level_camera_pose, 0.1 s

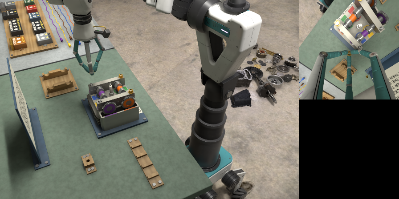R -216 624 844, 0 100 0, -75 0 -67, 9, tips 0 -10 199, 10 6 199, -10 6 199. Camera 777, 0 68 74, 100 0 0
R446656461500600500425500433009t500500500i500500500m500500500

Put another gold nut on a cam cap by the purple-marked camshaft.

R446655451500600500454500411000t500510497i486492494m513492495
